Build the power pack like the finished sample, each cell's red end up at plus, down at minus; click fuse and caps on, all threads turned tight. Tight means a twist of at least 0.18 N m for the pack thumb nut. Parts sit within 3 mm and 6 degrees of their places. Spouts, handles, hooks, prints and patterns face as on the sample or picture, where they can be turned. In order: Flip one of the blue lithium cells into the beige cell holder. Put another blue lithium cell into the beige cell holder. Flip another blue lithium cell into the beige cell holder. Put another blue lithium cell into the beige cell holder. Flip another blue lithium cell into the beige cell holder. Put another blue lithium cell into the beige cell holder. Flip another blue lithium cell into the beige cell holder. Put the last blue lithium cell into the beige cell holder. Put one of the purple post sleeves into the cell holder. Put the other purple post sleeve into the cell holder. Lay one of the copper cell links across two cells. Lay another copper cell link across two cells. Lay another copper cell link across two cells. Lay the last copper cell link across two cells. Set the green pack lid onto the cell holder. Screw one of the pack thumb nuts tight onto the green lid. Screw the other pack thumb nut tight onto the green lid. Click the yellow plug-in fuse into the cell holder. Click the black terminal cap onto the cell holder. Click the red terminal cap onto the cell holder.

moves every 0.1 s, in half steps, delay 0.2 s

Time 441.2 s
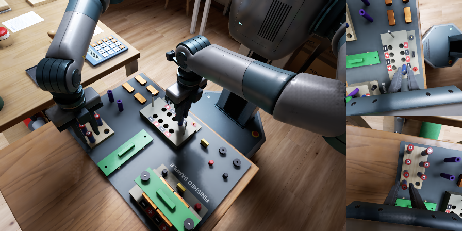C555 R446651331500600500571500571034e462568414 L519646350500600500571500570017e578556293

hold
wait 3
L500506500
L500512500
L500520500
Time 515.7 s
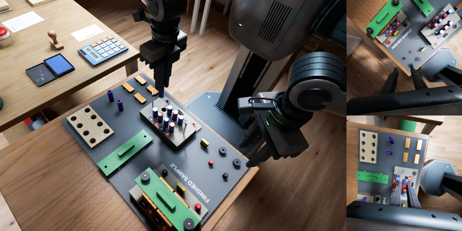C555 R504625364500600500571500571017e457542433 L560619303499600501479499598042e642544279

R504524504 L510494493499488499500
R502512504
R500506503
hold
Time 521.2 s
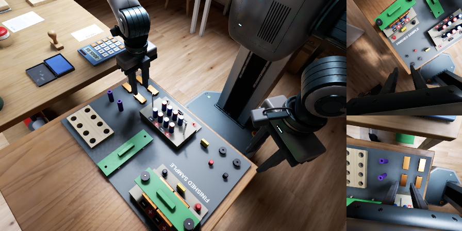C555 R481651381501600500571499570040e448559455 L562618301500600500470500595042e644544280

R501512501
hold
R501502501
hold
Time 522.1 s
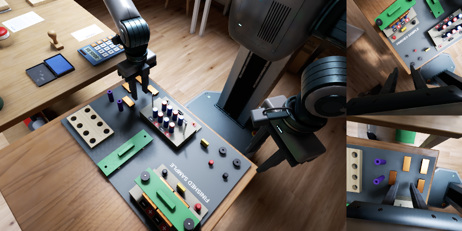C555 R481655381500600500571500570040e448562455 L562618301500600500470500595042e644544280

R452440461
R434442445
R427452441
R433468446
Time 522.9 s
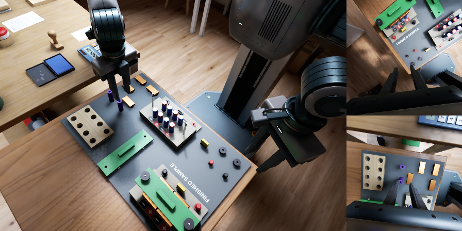C555 R465644369500600500571499570036e449556450 L562618301500600500470500595042e644543279

R497510500
hold
hold
hold
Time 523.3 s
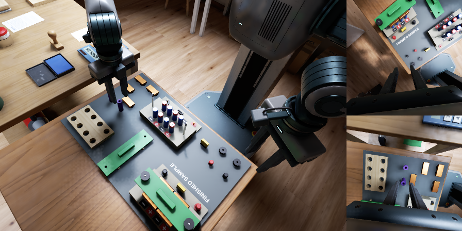C555 R464646368500600500571500570036e449557449 L562618301500600500470500595042e644543279

hold
R500508500
R499518499
R499532499
R500540500
R501538501
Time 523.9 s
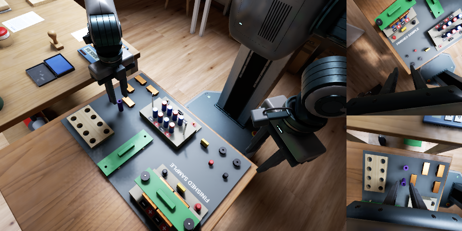C555 R464648368500600500571500570036e449559449 L562618301500600500470500595042e644543279

R501530501
hold
R501508501
hold
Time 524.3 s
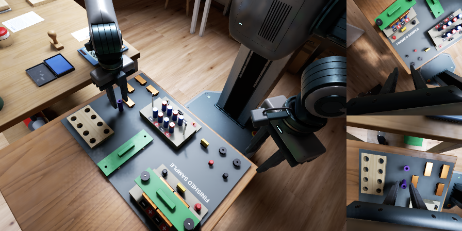C555 R464653368500600500571500570036e449562448 L562618301500600500470500595042e644543279

hold
R500498503500500500464
hold
hold
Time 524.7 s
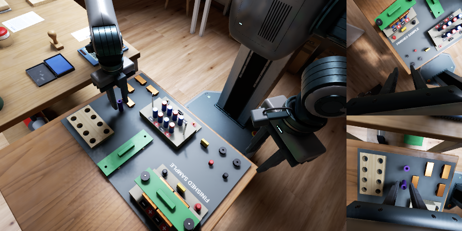C555 R464654367500600500571500570035e449562448 L562618301500600500470500595042e644543279

hold
R501496501
R501478501
R506460500e504474493
R518444492
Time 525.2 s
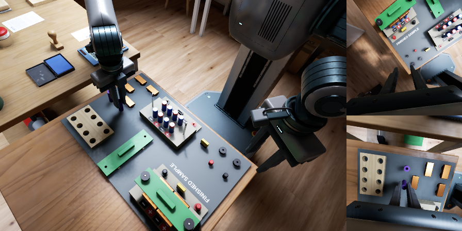C555 R464653368500600500571500570017e449562448 L562618301500600500470500595042e644543279

R539436484
R567436469
R594436456
R612438446
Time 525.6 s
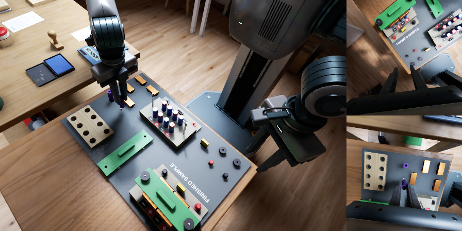C555 R469645365500600500571500570017e450556446 L562618301500600500470500595042e644543279

R624440442
R628442441e541460408
R628444441
R629446439
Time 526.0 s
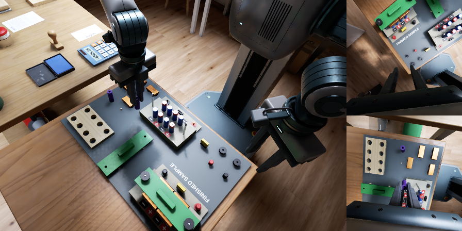C555 R486636356500600500571500570017e455550434 L562618301500600500470500595042e644543279

R629448439
R628452441
R622456444
R607466452e560476420
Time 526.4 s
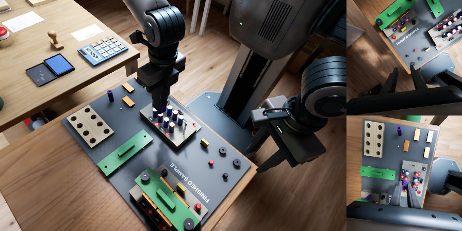C555 R506628347500600500571500570017e463544418 L562618301500600500470500595042e644543279

R586480462
R558496475
R533508487
R515510495
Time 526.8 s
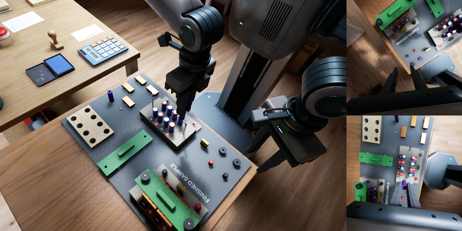C555 R521624340500600500571500570017e472541407 L562618301500600500470500595042e644543279

R506508500
hold
R501502501
hold
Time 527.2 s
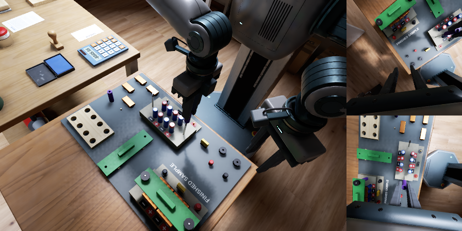C555 R522626339500600500571500570017e472542406 L562618301500600500470500595042e644543279

hold
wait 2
R499504504
R499512504
R499524504
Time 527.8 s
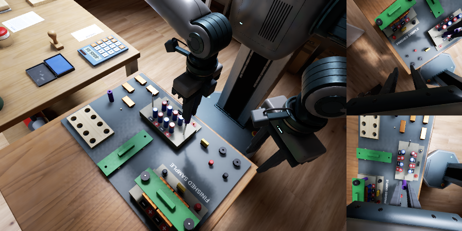C555 R523626339500600500571500570017e473542406 L562618301500600500470500595042e644543279

R499534501
R499534501
R500528503
R500518503
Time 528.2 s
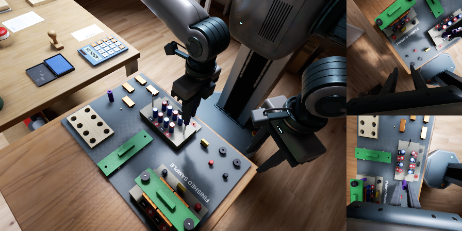C555 R522630339500600500571500570017e472545405 L562618301500600500470500595042e644543279

hold
hold
hold
hold
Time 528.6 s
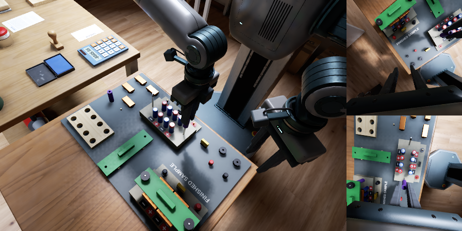C555 R522633339500600500571500570017e472546405 L562618301500600500470500595042e644543279

R500506503
R500516503
R500534503
R500550503
R500558503
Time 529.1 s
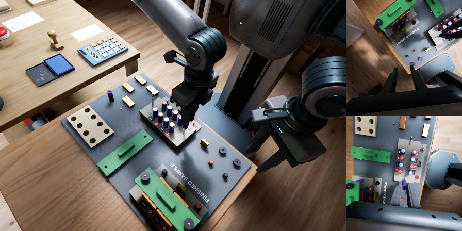C555 R522635339500600500571500570017e472548404 L562618301500600500470500595042e644543279

R500560503
R500548503
R500534503
R500520503
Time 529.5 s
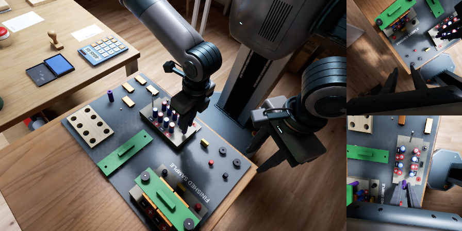C555 R522644339500600500571500570017e471554403 L562618301500600500470500595042e644543279

R500508503500500500511
hold
hold
hold
